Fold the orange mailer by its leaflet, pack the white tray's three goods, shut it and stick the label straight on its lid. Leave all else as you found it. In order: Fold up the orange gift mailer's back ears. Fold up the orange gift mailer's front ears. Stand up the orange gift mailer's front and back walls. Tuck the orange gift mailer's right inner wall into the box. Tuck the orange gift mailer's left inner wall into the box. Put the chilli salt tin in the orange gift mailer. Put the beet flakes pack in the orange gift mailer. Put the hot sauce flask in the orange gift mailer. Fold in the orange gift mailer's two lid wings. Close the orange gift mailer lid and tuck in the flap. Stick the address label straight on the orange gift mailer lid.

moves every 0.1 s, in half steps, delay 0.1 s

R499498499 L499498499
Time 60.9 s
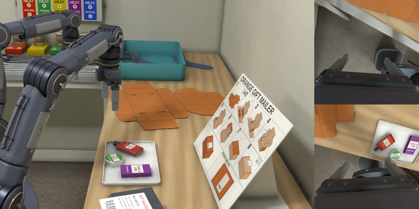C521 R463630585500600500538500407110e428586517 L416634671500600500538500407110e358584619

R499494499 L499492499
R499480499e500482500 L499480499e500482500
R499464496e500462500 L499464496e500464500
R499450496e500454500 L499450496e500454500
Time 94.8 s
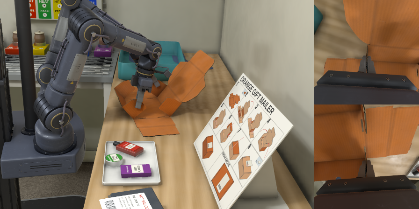C521 R486653635481598496523500403003e444565587 L505651696553584513524500403002e412564714

R538542506 L479504495510502466500
R529540506 L480506496509500468500
R525538504 L480510496508500471500
R518530502 L478516493505502482500
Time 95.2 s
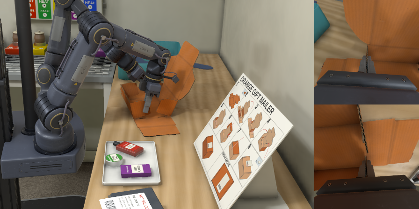C521 R493659637479598495524500403003e452568592 L501652695573566518524500403002e406562711

R511522501 L473526492
L475530490
R503512500502500496515 L479532492
L487524495498502507500
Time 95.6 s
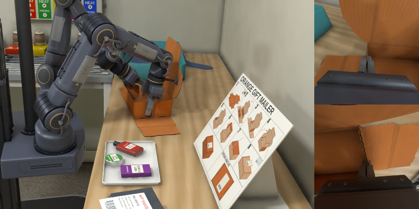C521 R495661637480598495523500403002e454569593 L496655694578559519524500403003e407561710

hold
L497514497
R499496499
R497476500500500494500
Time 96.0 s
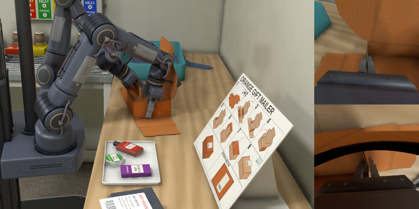C521 R495663637481598496523500403018e454569593 L496656694577561519524500403002e406561710

R496450498500500492500
R493424498502500487500
R494408497503500486522
R496420493505500487500
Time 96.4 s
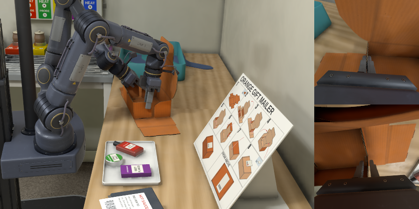C521 R494648637489599497523500403018e446565588 L496656694577561519524500403002e406561710

R502446485503500492500
R513474464503500494500
R524488440506502495500
R533496421507502496500
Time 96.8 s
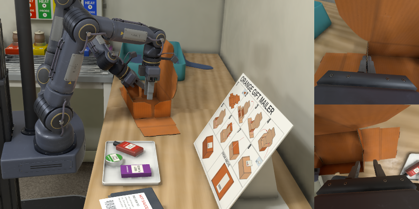C521 R496641631494600500523501403040e441564584 L496656694577561519524500403002e406561710

R538498408510500496500
R535508414509500498500
R530520423506500497500
R524536437503500497500
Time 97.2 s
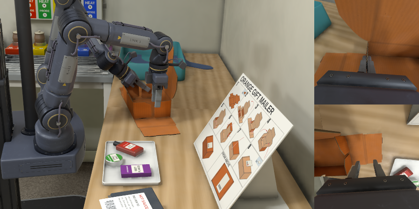C521 R504643611497600507523507403040e437564576 L496656694577561519524500403002e406561710

R518550448503500497500
R512554462
R505550473
R501534486
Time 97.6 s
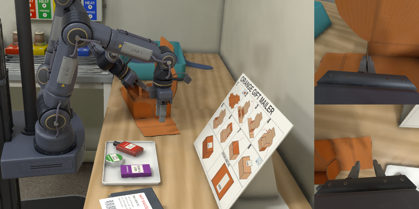C521 R507652603497600508523509403040e439565575 L496656694577561519524500403002e406561710

R499514496
hold
hold
R504530502500498500500
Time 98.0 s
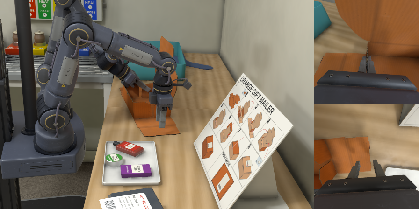C521 R507655602498600508523508403040e440566575 L496656694577561519524500403002e406561710

R510558502501496499500
R507554505
R501530507
R497512511
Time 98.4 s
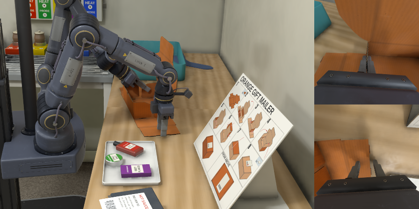C521 R509665603498600509525509404040e445567576 L496656694577561519524500403002e406561710

R497502511
R495500515500500500500
R495498515
hold
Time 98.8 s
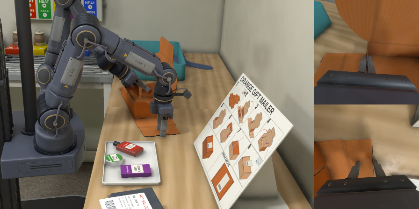C521 R508665605498600508525508403040e446567577 L496656694577561519524500403002e406561710

hold
R498488504 L499514499
R497474506 L499516499
R495458513
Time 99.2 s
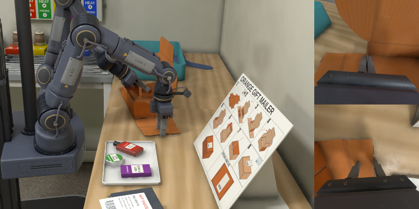C521 R508663605498600508525508403041e445567577 L496656694577561519524500403002e406561710

R493448522503500500500
R490442534514500503500
R488444543528500507500
R486448550535498509500
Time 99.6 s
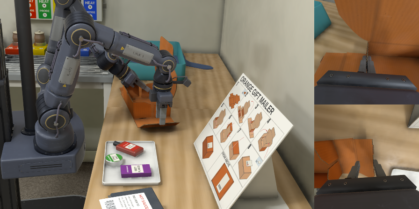C521 R507653609497599513524514404041e442566576 L495656694577561519524500403002e406561710

R485458557535498509500
R485470560532500509500
R485484560529500508500
R487504548518500505500
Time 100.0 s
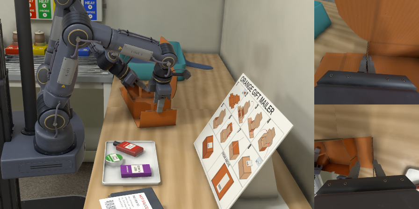C521 R504645621490592538523539411040e440566574 L495656694577561519524500403002e406562710

R492524529
R498542504497500500500
R504556480492500500482
R510540461482500495500
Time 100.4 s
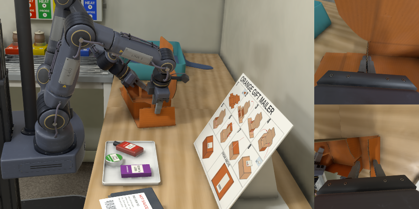C521 R504652623490592538523539411040e443566575 L495656694577561519524500403002e406562710

R512526451473500492500
R509512465479500495500
hold
R501500499499500499500
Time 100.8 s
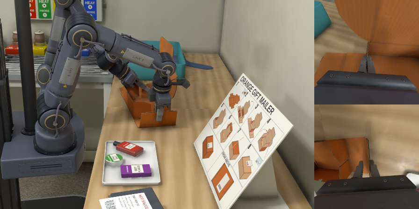C521 R505656616493597525524526406020e443566576 L495656694577561519524500403002e406562710

R500498500499500499480
R499498501500500500500
hold
hold
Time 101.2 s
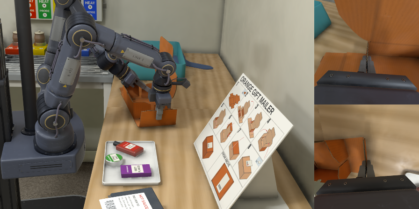C521 R505656616494597525524525406003e443566576 L495656694577561519524500403002e406561710

R497498506499500499500
R497484511489500497500
R495470518476498495500
R493458525469498493500
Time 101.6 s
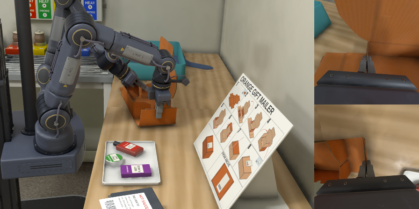C521 R505653616496598517524518405002e442566577 L495656694577561519524500403002e406561710

R491454532468500491500
R488454541468500491500
R487456548466498490500
R485462557468498491500
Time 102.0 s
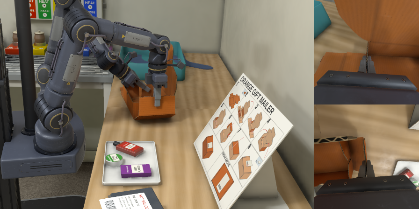C521 R503643624503599488524487404002e442564585 L495656694577562519524500403002e406561710

R483468564468498491500
R483478567468498491500
R482490563468498491500
R486500553466498490500
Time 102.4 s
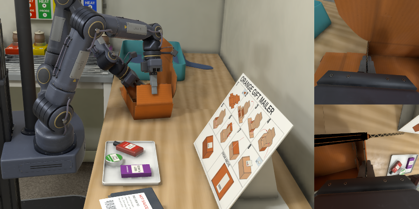C521 R500637636509592462522460411002e446565601 L495656694577562519524500403002e406561710

R488508541469498490500
R493510522483498494500
hold
R499508501
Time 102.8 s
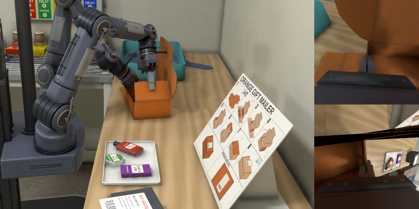C521 R499638641513584447520445419002e448567611 L495656694577562519524500403002e406561710

hold
R500500500500500500500
hold
hold
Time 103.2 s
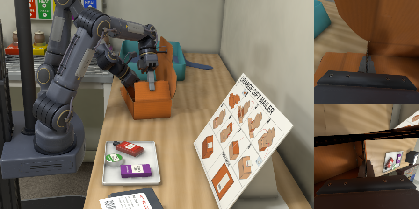C521 R499638641513584447520445419002e448568611 L495656694577562519524500403002e406562710

hold
hold
R500500500500500500500
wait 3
R500500500500500500514 L499518499
R498504504504500502528 L499520499
R493520522521496502500
R488540541535494500538
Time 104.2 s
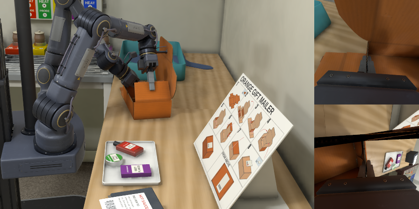C521 R499638641513584447520445419002e448567611 L495656694577562519524500403002e406561710

R487540548540494496500
R486536550537494493476
R494540541535494487500
R499548528532492482500
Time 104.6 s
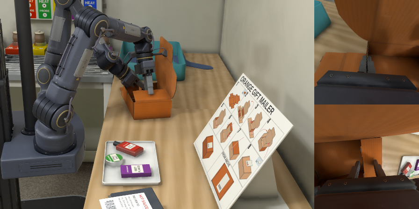C521 R496645651517594471523467408040e446566606 L495656694577562519524500403002e406561710

R507552510527492476500
R510548496523492471500
R509534489517494474500
R509518486514496479500
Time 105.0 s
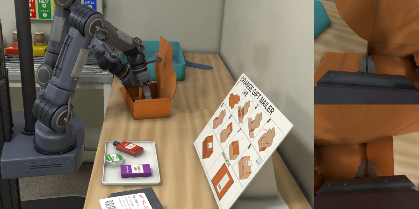C521 R497657653537593492525482405004e441563599 L495656694577562519524500403002e406562710

R512510486512498484500
R514510482512498484500
R515506478514498479500
R517504474514498479500
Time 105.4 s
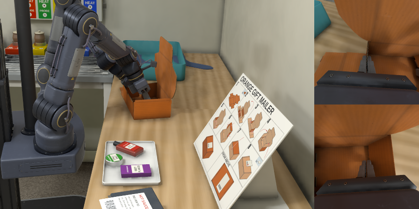C521 R499659651547588500524487404003e439562596 L495656694577562519524500403002e406562710

R512508478509498486500
R509514483503500494540
R508510490499500499540
R506508492497502500540
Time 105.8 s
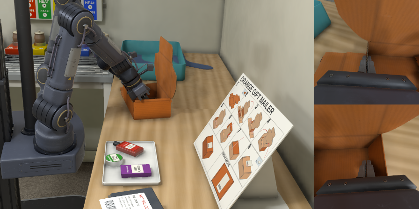C521 R501660648556582508525492404003e436562593 L495656694577562519524500403002e407561710

R506508492497502500540
R506506495500500500540
R506504492500500500533
hold
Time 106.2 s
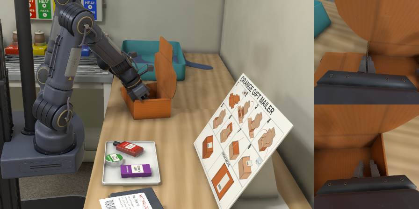C521 R501661648555583508526492404034e436562593 L495656694576562519524500403002e406562710

L500520500
hold
hold
hold
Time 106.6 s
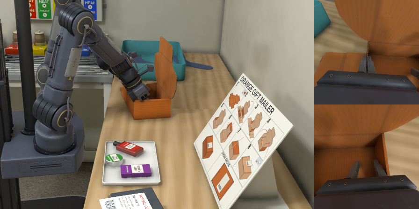C521 R501661648555583508526492404044e436562593 L495656694576562518523500403002e406562710

R509500486
hold
R511498485
R509496483
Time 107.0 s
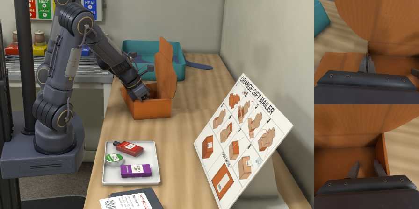C521 R501661648555583508526492404044e436562593 L495656694576562518523500403002e406561710

R508494485
hold
R508502488
R506512486
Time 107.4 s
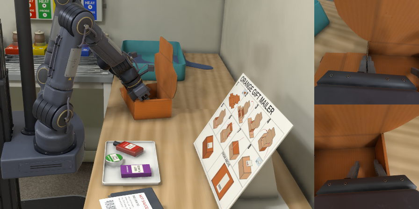C521 R501661647555583508526492404044e436562593 L496656693576562517523500403002e406562710

R506522489
R505530490
hold
R505522490
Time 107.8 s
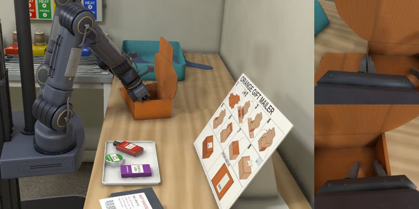C521 R501662647555583507527490404044e437562594 L496656693577562517522500403002e407561710

hold
hold
L503500500500500500500
hold
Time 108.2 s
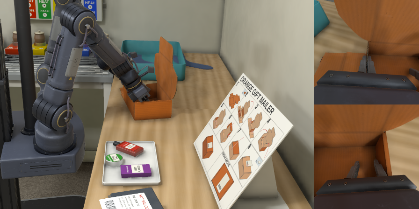C521 R501663647555584506527489404044e437562594 L496656693576562517522500403002e406562710

R508518490
hold
L501500499500500500500
hold
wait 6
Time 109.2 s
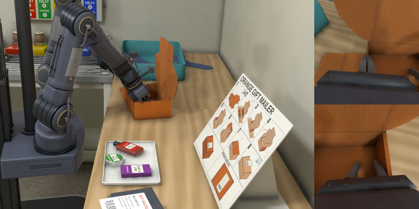C521 R501663647554584506527489404044e437562594 L496656693576563517522500402002e406561710

R503496503507506499500 L500500497500500500520
R498474513511506503506
R494448514511504503500
R488428511508502506500 L497498500500498500524
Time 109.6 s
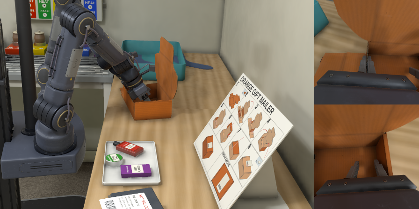C521 R500658649552585508525494403046e436562591 L496656693576563517521500402013e406562710

R483418502505500509500 L490486501500496506500
R483420496505500509500 L480472502498496513500
R489440491504500507500 L475456499495496518500
R496468487 L473444495495496521500
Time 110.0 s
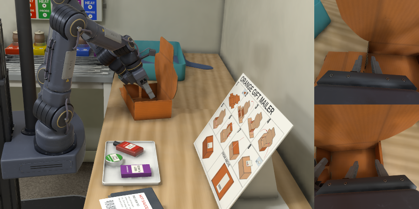C521 R498642648546588511525499403050e430561582 L492651693570569518524500403026e399561713

R504488478501500501500 L475444493495498524514
R510496458 L477458499493500522500
R515506445 L480474513492500521500
R516518458 L480486535492500524500
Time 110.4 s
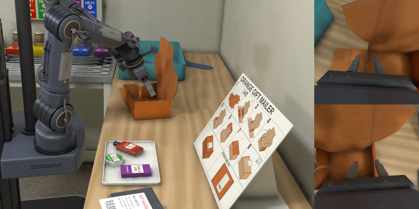C521 R499641642546588512525500403050e428562578 L488642693560579515525500403040e392562717

R512538481 L479494551490502528500
R513568496 L477498564487502531500
R515586502 L476500568486502532500
R513578502 L477500567486502532500
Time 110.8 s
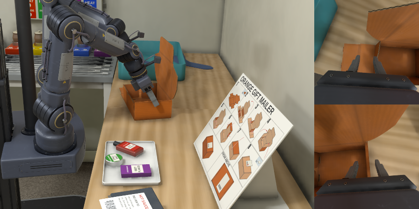C521 R503654639546588511525500403050e432562581 L483641706539592506525496403040e388563720

R507556502500500500472 L477504564486502532500
R501526501 L478514558487502531500
L479526557489502529500
L484540547492502527500
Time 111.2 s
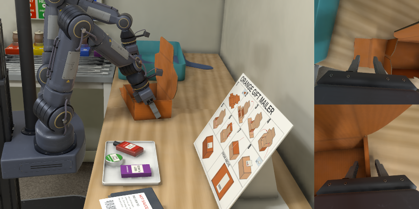C521 R504662639546588511525500403050e436562585 L479643718520598497525492403040e391562720

L487550539495502524500
L490554528496502520500
L492546518497500514500
L495522507498500507500
